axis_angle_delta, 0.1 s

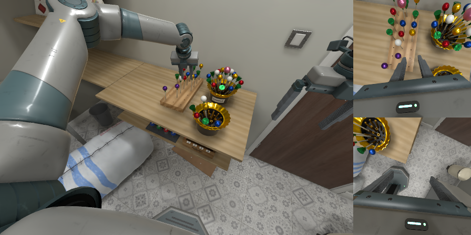R 504 -282 326, 0 0 -100, 0 -100 0, 128. L 804 155 240, 41 -3 -91, 7 -100 7, 40. Base. Camera 132 21 645, 64 19 -75, 28 -96 0

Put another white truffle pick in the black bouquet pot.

right position: 0.0 0.0 0.0
left position: 5.6 3.6 -1.1; rotation: 0.65 -0.44 -0.62 4.1
base: 0.0 0.0 0.0
